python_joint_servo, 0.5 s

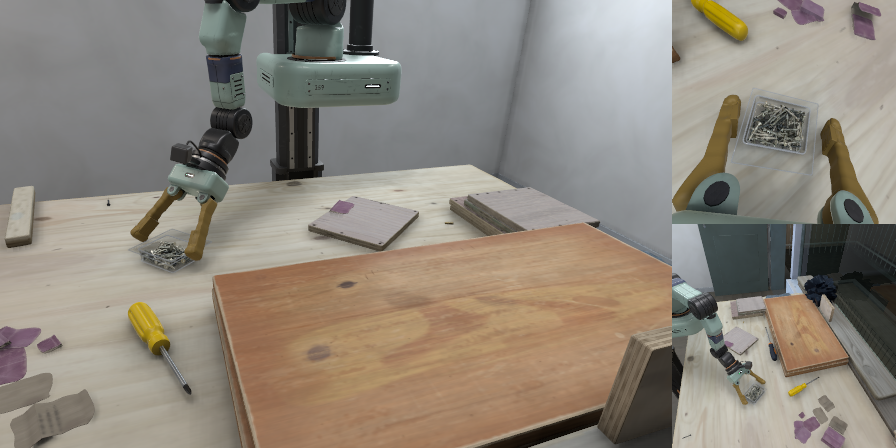R joints 54 79 105 -5 -50 0, 309 -313 31, 48 -54 -68, -75 -66 0, 100. Torso joints 864. Camera 981 -285 359, -85 31 -42, 33 94 3
arm.servo_j([0.937, 1.374, 1.832, -0.088, -0.881, -0.007])
arm.gripper.move(0.100)
torso.move(0.864)

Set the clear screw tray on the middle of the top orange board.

arm.servo_j([0.933, 1.374, 1.835, -0.079, -0.888, -0.015])
arm.gripper.move(0.083)
